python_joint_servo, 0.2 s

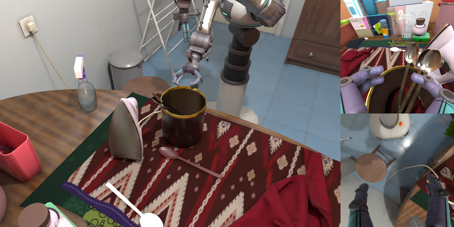R joints 133 -12 48 79 -30 -63 -33, 322 50 913, 0 0 -100, 0 100 0, 83, tips 0 -50 96, 8 49 97, -8 49 97. L joints 127 -6 -33 96 49 19 74, 446 417 936, 56 72 -42, 72 -67 -17, 36, tips 0 24 84, 8 -23 85, -8 -23 85. Torso joints 239. Camera 683 1040 1456, -21 -69 -69, -96 30 0
right.servo_j([2.329, -0.205, 0.830, 1.386, -0.521, -1.093, -0.570])
right.gripper.move(0.083)
right.move_thumb(0.000, -0.050, 0.096)
right.move_index(0.008, 0.049, 0.097)
right.move_middle(-0.008, 0.049, 0.097)
left.servo_j([2.216, -0.102, -0.576, 1.669, 0.858, 0.334, 1.285])
left.gripper.move(0.036)
left.move_thumb(0.000, 0.024, 0.084)
left.move_index(0.008, -0.023, 0.085)
left.move_middle(-0.008, -0.023, 0.085)
torso.move(0.239)

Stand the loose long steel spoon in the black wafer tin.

left.servo_j([2.312, -0.180, -0.584, 1.768, 0.883, 0.301, 1.270])
left.gripper.move(0.046)
left.move_thumb(0.000, 0.030, 0.084)
left.move_index(0.008, -0.028, 0.085)
left.move_middle(-0.008, -0.028, 0.086)
